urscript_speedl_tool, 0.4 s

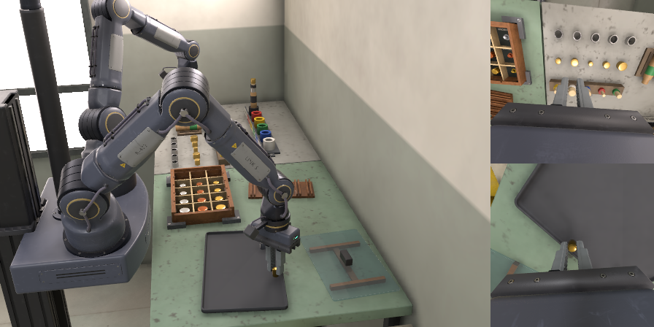R 51 804 1097, 0 100 0, -79 0 61, 15. L -210 655 1820, 0 100 0, -13 0 99, 14. Base. Camera 840, -1 43 90, 100 3 0

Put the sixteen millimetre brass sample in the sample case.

speedl(in_tool([-0.048, 0.074, -0.108, 0.00, 0.00, 0.00]), a=5) # right
rq_move(255) # right
speedl(in_tool([0.000, 0.000, 0.000, 0.00, 0.00, 0.00]), a=5) # left
rq_move(222) # left
set_base([0.000, 0.000, 0.000])
